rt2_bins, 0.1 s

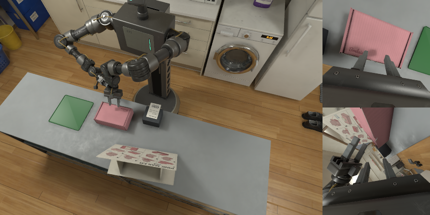R 413 -92 117, 34 92 -19, -44 -2 -90, 37. L 508 -30 124, 36 3 -93, 23 -97 5, 48. Base. Camera 949 548 1261, -42 -21 -88, -41 91 -2

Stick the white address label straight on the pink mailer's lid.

0 121 146 129 128 119 124 178 132 129 130 120 134 146 160 128 128 128
